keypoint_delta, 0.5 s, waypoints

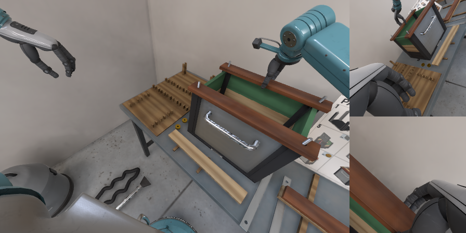R 358 287 431, -1 100 1, 70 0 71, 47, tips 15 15 125, 24 77 125, 6 77 125. L -362 218 378, 0 100 0, -94 0 -34, 22, tips 15 -28 124, 24 -65 125, 6 -65 125. Base. Head 20 49. Camera 558, 0 75 66, 100 0 0

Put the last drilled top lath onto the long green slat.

R499500500493499491507500506t500494500i500506500m500506500 L500500500496500498504500501t500501500i500500500m500500500 B500500500 E495501
